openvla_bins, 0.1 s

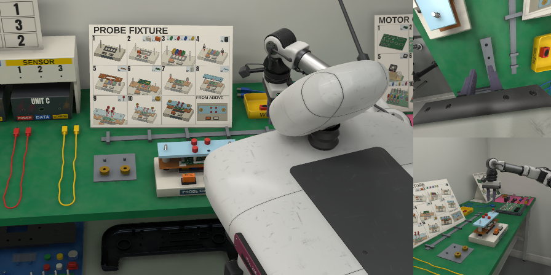R 177 -58 1873, -4 80 59, -12 -59 80, 26. Camera 1205, 3 -80 -60

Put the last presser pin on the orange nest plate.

143 126 133 128 128 128 60
